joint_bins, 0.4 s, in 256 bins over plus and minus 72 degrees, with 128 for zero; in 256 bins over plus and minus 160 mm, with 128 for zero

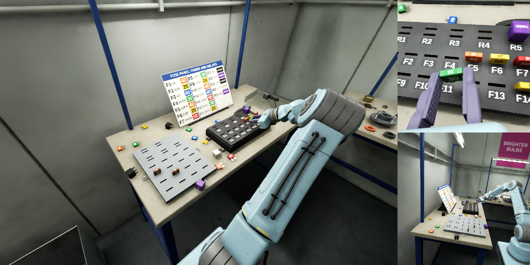R joints 89 42 25 87 35 66 41, 388 -518 98, 85 16 -51, 25 -96 11, 28. Torso joints 425. Base. Head -38 38. Camera 7 131 561, 61 -49 -62, -62 -78 0

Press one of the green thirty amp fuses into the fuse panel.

130 137 127 119 146 124 134 0 128 128 128 128 128 128
